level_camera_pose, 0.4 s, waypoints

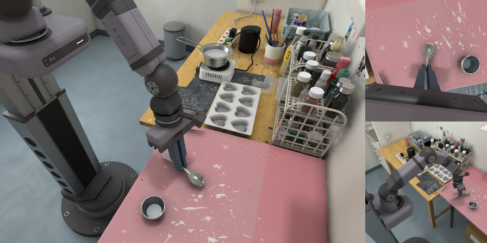R -12 540 365, 13 99 -11, -67 0 -74, 8. Camera 581, -1 71 71, 100 1 0
R497635341513599489433500426008

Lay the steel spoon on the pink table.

R497636341513598489432501426000
